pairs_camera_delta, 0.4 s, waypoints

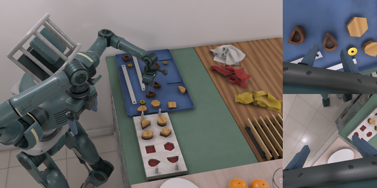R -199 89 1075, 0 73 68, 47 -60 65, 110. L 47 -32 1766, -1 74 67, -42 61 -67, 57. Base. Camera 1239, 0 -73 -68

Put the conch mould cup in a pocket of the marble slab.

R: position x=+0 y=+0 z=+0 | L: position x=-1 y=+25 z=+22 rotation rx=+0.2 ry=+0.1 rz=-0.2 | base forward=+0 left=+0 turn_left=+0.0
